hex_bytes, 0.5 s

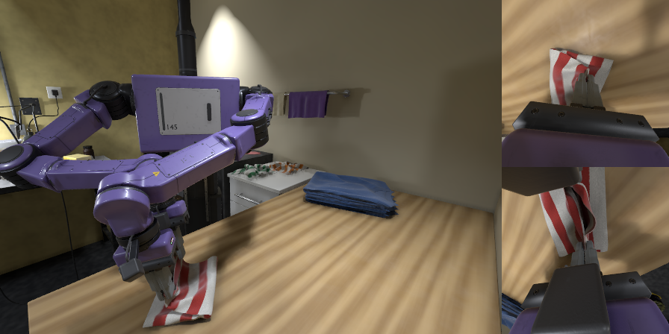R -179 354 489, 27 95 -15, -96 26 -9, 6. L -168 356 374, 21 97 10, -97 22 -10, 3. Base. Camera 1230, 0 26 97, 100 -1 0

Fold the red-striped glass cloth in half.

7DB8CA8DC8E0807845F058108C88E0845802814F39800800800
